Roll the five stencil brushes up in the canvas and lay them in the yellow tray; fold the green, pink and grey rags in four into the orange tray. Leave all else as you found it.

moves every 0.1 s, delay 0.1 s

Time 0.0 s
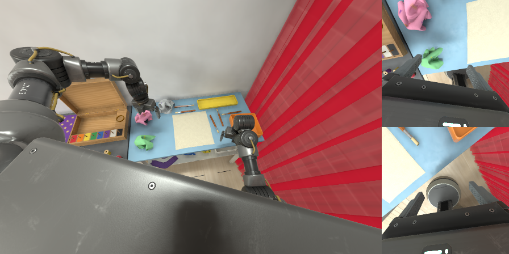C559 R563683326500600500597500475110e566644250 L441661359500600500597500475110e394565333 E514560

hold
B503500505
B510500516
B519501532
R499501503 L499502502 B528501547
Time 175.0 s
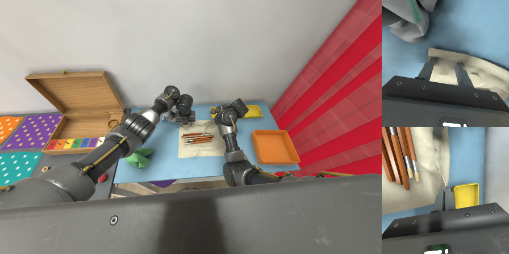C557 R538664364468589533481460589002e551640280 L494676363499600508600501504050e454604309 E495557

L499501513
L499500513
L499500511
L499501507
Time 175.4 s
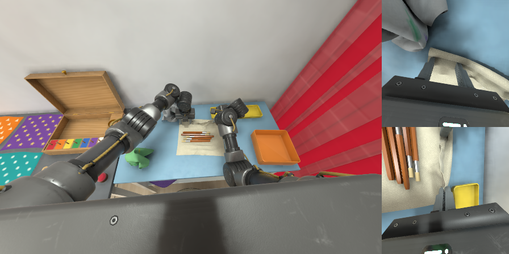C557 R538664364468589533481460589002e551640280 L494676368499600507600501504050e456600312 E495557

hold
hold
hold
hold
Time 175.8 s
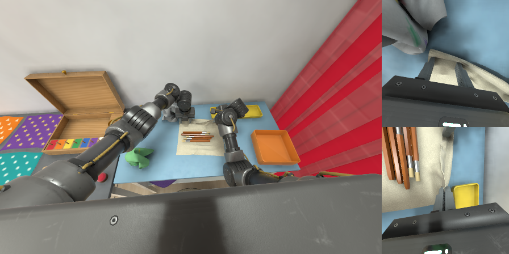C557 R538664364468589533481460589002e551640280 L494676369499600508600501504050e457598312 E495557

L500497500
L501493500
L502487499501502500500
L504483498502506501503
L506485497504511502500
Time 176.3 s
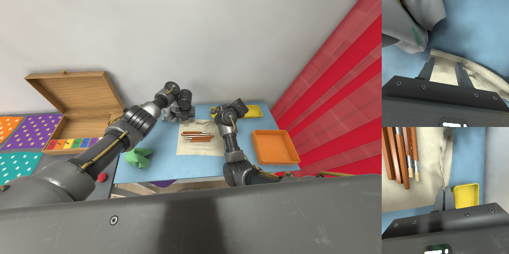C557 R538664363468589533481460590002e551640279 L494674368499600508600501503050e456598312 E495557

L508490497506515502500
L507494497506516502500
L507493498506517503500
L507493498506517503500
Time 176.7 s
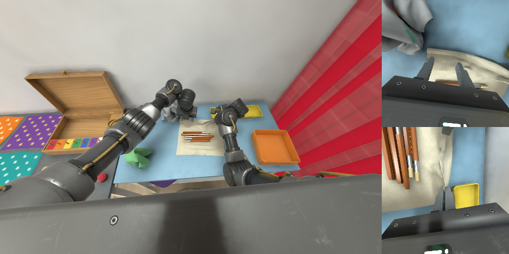C557 R538664364468589533481460590002e551640280 L497669368498599516599504484053e455601311 E495557

L507494498506517502504
L508494498506517502500
L508494498507517502505e491504499
L508494498507517502500
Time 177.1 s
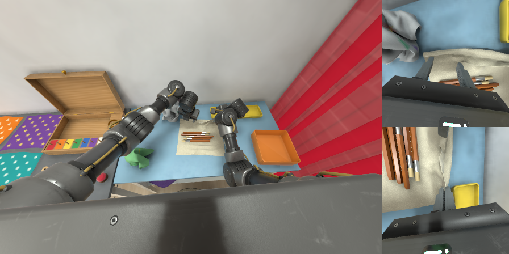C557 R538664364468589533481460590002e551640280 L500666367500597525591510461057e452604310 E495557

L508493498506517502500
L508493498506517503500
L508494498507517503503
L509496497507517503500
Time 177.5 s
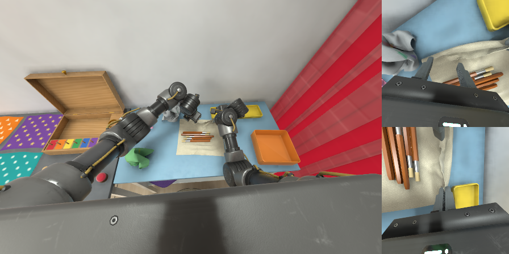C557 R538664364468589533481460590002e551640280 L504663366504594534578519441058e449605310 E495557

L508498498507516504500
L508500499507515505500
L508501499507515506500
L509501499508515506500
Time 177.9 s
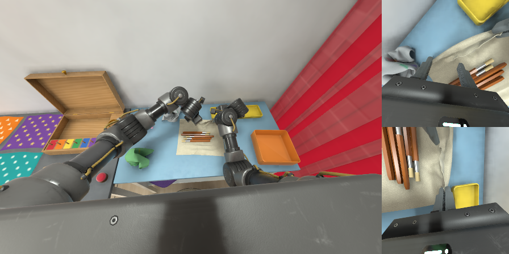C557 R538664364468589533481460590002e551640280 L507662365507590542561530426061e445606309 E495557

L509501498508516506503
L508502498508516506500
L508502499508516506500
L509501499507515506500
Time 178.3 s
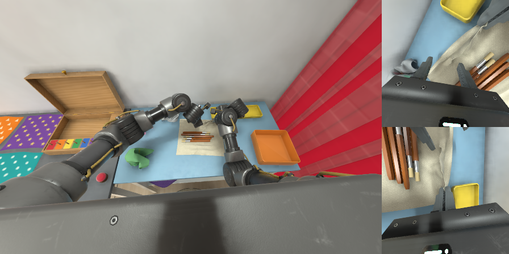C557 R538664364468589533481460590002e551640280 L511663365510586551539543419063e443606310 E495557

L509501498507515506500
L509502498507515505500
L508502499507514505500
L505501500505508503500
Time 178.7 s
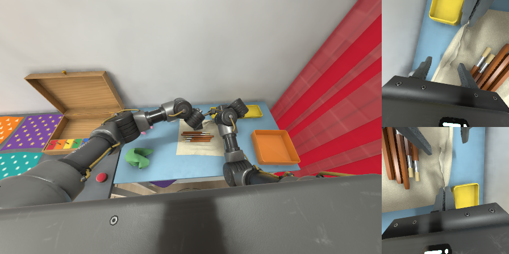C557 R538664364468589533481460590002e551640280 L515664364515581557516555418064e440603311 E495557

L502500500
hold
hold
L503504502501501501500
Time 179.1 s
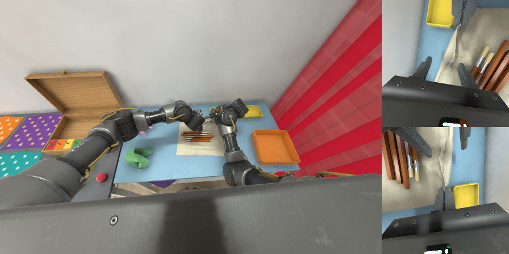C557 R538664364468589533481460590002e551640280 L516664364516579559509559420064e439602312 E495557

L505509504503502502500
L506510507503502502500
L504509509503500502495
L501506512503499502500
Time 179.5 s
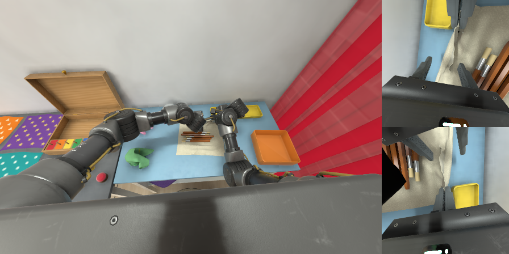C557 R538664364468589533481460590002e551640280 L518667366516578561506561421064e442602312 E495557

L498504514502499502493
L497502515502499501500
L496503514502498502493
L493504513501498502500
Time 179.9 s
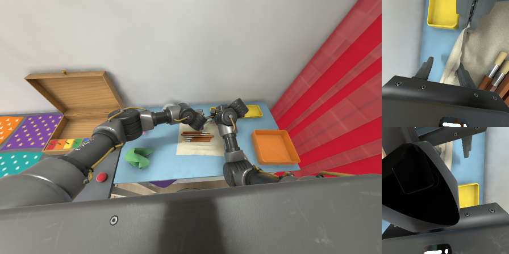C557 R538664364468589533481460590002e551640280 L517669371513576564506564423057e445600313 E495557

L491505511500498502493
L488506508500498502500
L487505505500498503493
L486503502500497503500
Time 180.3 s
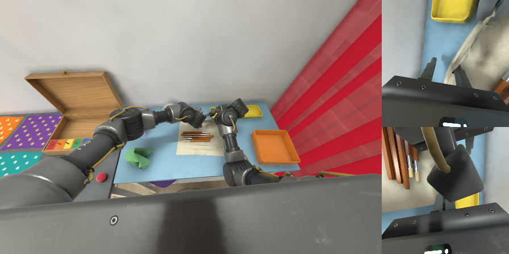C557 R538664364468589533481460590002e551640280 L514671376509576565506564424043e446600313 E495557

L486502501500497503493e496498501
L485502500500498502500
L485501500500499502497
L486501499
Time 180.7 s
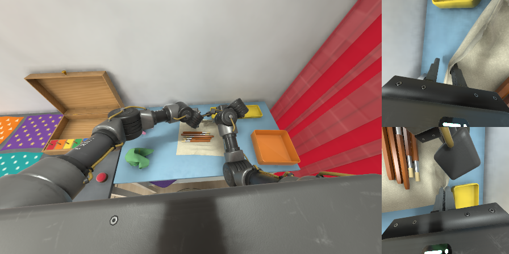C557 R538665364468589533481460589002e551640280 L508672377504576565506565424029e444600313 E495557

L486500499500499501500
L486500499
L487500499
L486500500500499501500
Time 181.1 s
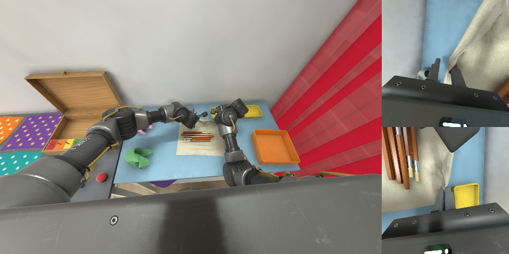C557 R538665364468589533481460590002e551640280 L502673376502576565506565424026e439600313 E495557

L486500499500499501497
L486500499500499501497
L487500499500500501497
L491500500
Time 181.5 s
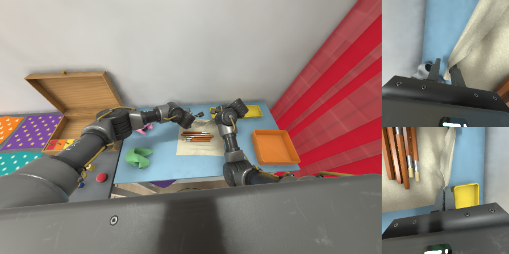C557 R538665364468589533481460590002e551640280 L496673376500576565506565424023e434600313 E495557

L494500500
L498500500
hold
hold
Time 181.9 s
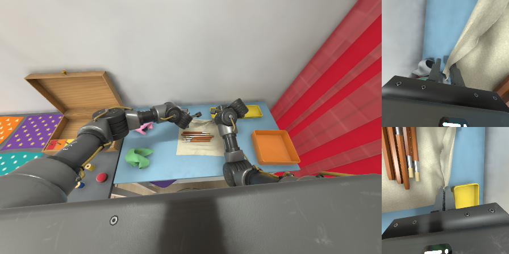C557 R538665364468589533481460590002e551640280 L493673376500576565506565424023e431600313 E495557

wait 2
L499499498
L498497496500500500493
L497497494
L496498494
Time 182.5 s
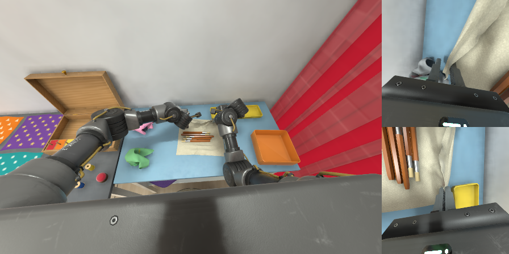C557 R538665364468589533481460590002e551640279 L493672375500576565506565424017e431600313 E495557

L497499494500499500494
L499500494
L501501495500500500497
L500502496
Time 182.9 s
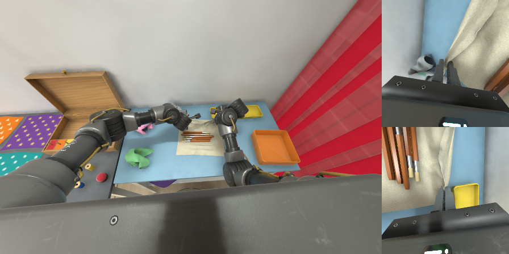C557 R538665364468589533481460590002e551640280 L492672372499576565506565424004e429601312 E495557

L500502498500500500497
hold
L500500500
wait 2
L500499500500500500504
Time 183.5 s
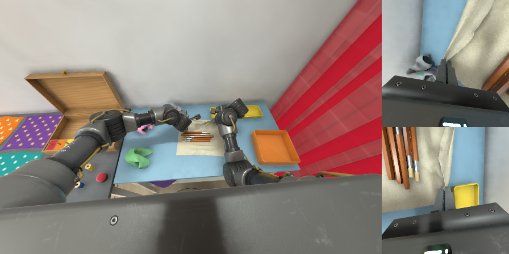C557 R538665364468589533481460590002e551640280 L492672372500576565506565424002e429602312 E495557

hold
hold
L500500500
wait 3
R500499499 L500498499
R500498498 L500496497500501500500e498497502
R501496496 L500491494500502499500e494496502
R501494492 L500485491500502498500
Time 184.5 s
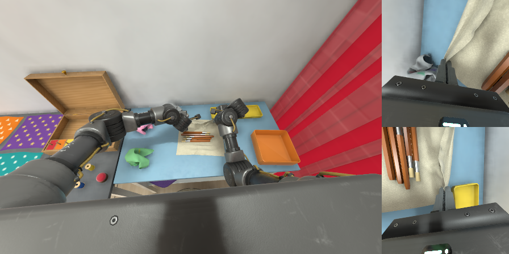C557 R538664363468589533481460590002e552640279 L492672371500576565506565424002e428601312 E495557

R502493487501500500500 L499482487500502498500
R501494483 L499483483500503498500
R502497481 L499487480500504497500
R502499481501500501500 L500491478500505497500
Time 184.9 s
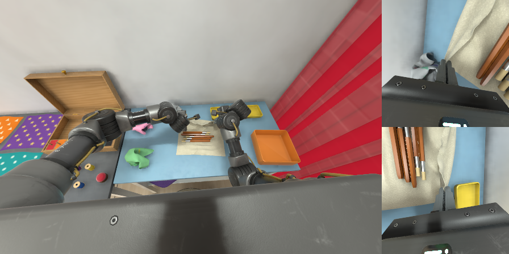C557 R539662358468589534481459589002e557642276 L492665366505576565505565424002e423601311 E495557

R502502481 L500494477500505497500
R501504481501500500500 L500496476500504497500
R501505482502500500500e505505481 L500499475500504497500e486502495
R501506481 L501501475500504497500
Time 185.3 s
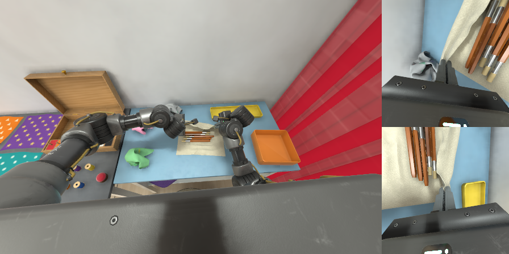C557 R540662350468588535481458589002e561645268 L492662356512575565503565424002e416603309 E495557

R501507481501499500500 L500504476500504497500
R501508482501500500500 L500507476499504497500
R501509483501500501500 L500508476500503497500
R501511483501500500500 L501509476500503497500
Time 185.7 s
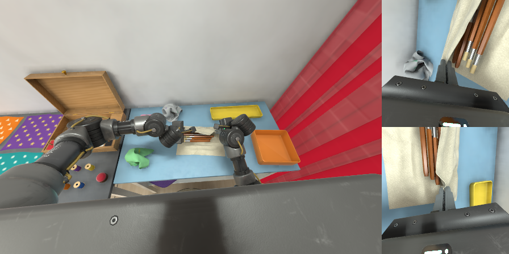C557 R540665343467587537481456587002e561648259 L492663346519575564501565424002e411604306 E495557

R501512484501500500500 L501511477500503498500
R501512485 L502512478500502498500
R500511487501500500500 L501513480500502498500
R501509490 L500512483500502498500
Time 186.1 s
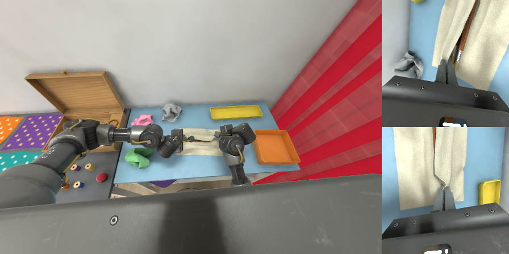C557 R540670336467586538481454587002e555648251 L492668336524574563501565424002e407604305 E495557

R501505494 L500508489
R501503497 L500504494
L500502498
hold
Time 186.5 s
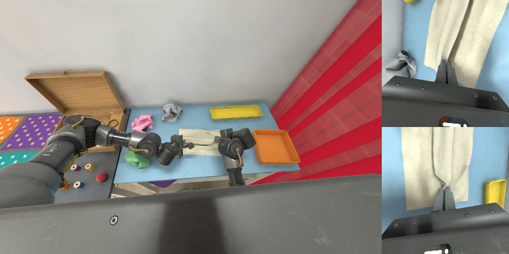C557 R541672333467586539481454587002e551648247 L492671331526573563500565424002e407602306 E495557

L500500500
hold
hold
hold
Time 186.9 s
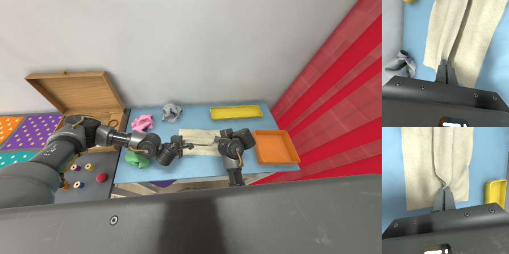C557 R541673333467586539481454587002e551648247 L492672331526574562500565424002e407602306 E495557

hold
hold
hold
hold
R500500499501500500518 L500499498500500500516
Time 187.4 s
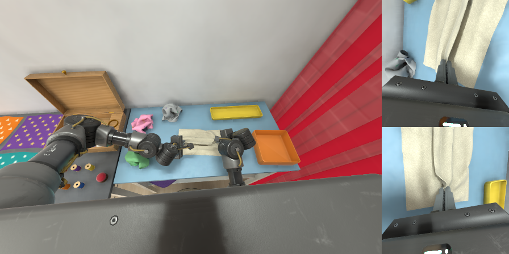C557 R541673333467586539481454587002e551648247 L492672331526574562500565424002e407602306 E495557

R500499499 L501499496
hold
hold
L500500500
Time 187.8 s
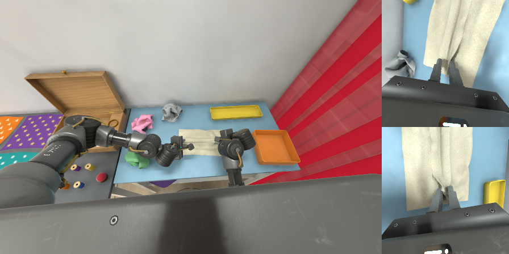C557 R541672333467586540481453586020e550648246 L493671330526573563501565424018e407602306 E495557

hold
hold
hold
hold
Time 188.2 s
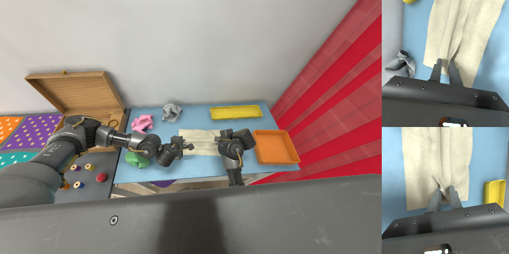C557 R541672332467586539481453586020e550648246 L493671330526574562500565424018e407602306 E495557

R500498501499501500500 L500498500499500500500
R499495502499501501515 L500496499498500499524e496503497
R498488503498502502500 L501492497495501498500e493509491
R497484504497504502531e533503512 L501488498493502498540
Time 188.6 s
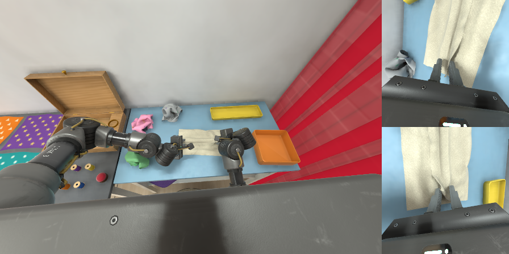C557 R541671333467586539482454587020e553648247 L492671330527574561501564423018e406603305 E495557

R494486504496504502500 L502489501491502498530
R490490504495504503534 L504492506489501498532
R484494506494504503500 L507496510488501498500
R480497507493504503526 L509498513488501498519
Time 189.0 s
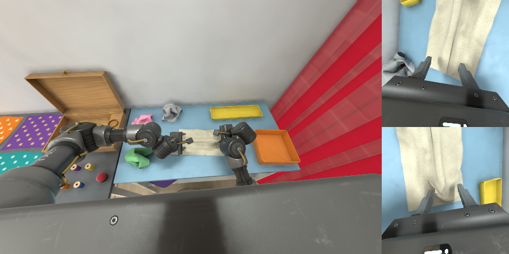C557 R538666335467587536489458590065e564649253 L493666330531580551501553415074e406606303 E495557

R478498507493504504500 L511500514488501498500
R479499506493503504523 L511499514488501497517
R481501506493503503500 L510500513488501497500
R484502506493503503500 L508501511489501498500
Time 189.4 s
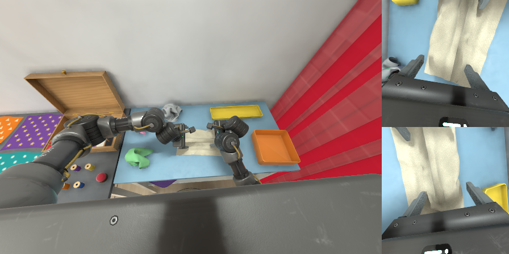C557 R529665337464589529496467594104e562648260 L498666336535587536501538407106e411602308 E495557

R489505504493502502500 L506504508490501499500
R494507502494501501500 L503507504492500500500
R498507500496500501500 L502506502495500500500
R500505500497500500500 L501503500
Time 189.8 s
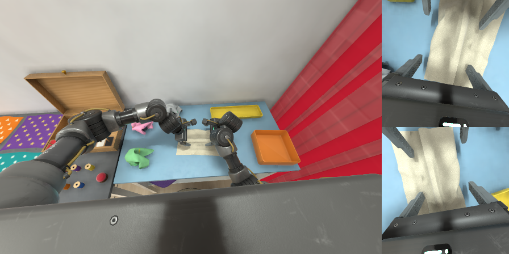C557 R524667339463590521499477597108e559646265 L500668339536590522501524403108e415600310 E495557

L499501500499500500500
hold
hold
hold
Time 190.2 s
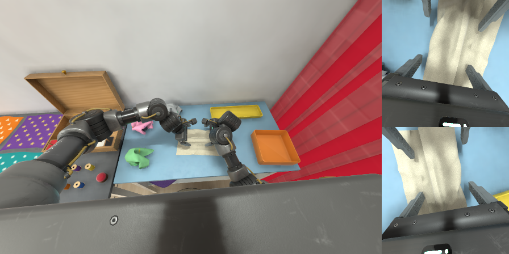C557 R524668339463591519499480598108e558646265 L500668339537591520501521402108e416600310 E495557

R500504497 L501504497
R500509495 L501508494
R500510495 L500510494
R500508497 L500508497
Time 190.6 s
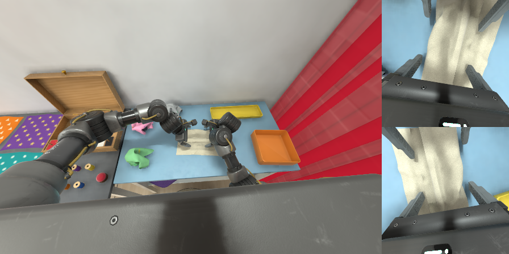C557 R524670338463591519499480598108e557646264 L501670338537591520501521402108e416601310 E495557

R500504500e498500500 L500505500
R500501503e500499504 L500502503
R500500507e498498508 L499500507
R500501510499500500500 L499500510499500500500
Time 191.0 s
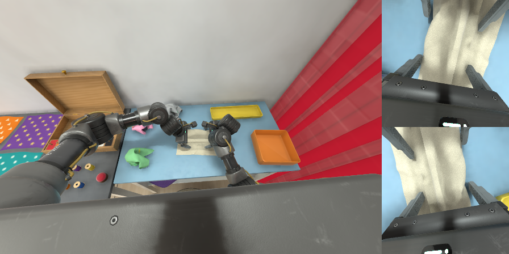C557 R524672338463591519499479598108e556646263 L501673338537591520501521402108e416603309 E495557

R499501513498500500500 L499501513498500500500
R498501514497500500500 L499501514497500500500
R499502515495500500500 L499502515495500500500
R499503515494500500500 L499503514494500500500
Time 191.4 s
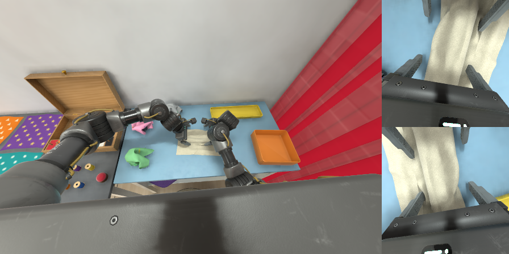C557 R524673343463591516499482598108e553644268 L500673343537591518501519402108e418601310 E495557

R500503514494500500500 L499503514494500500500
R499503512494500500500 L499503513494500500500
R499503511494500500500 L499503511494500500500
R499503510494501500500 L499503509494500500500
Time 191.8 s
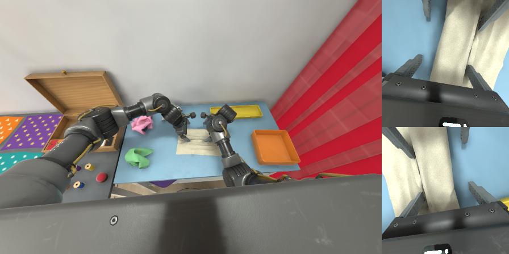C557 R524674349463592508499491600108e550641277 L500674349537593509501509400108e422598313 E495557

R500502508495501500500 L500502507495500500500
R500502505496500500500 L500501506496499500500
hold
L499500501
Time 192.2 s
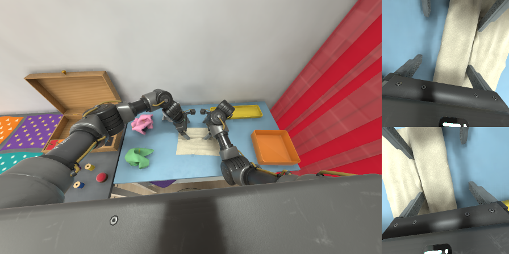C557 R523675352462593501500499600108e549638283 L500675352537593502501502400108e428596314 E495557

hold
hold
R500500499500500500497 L500501498500500500497
R500500497 L500500497
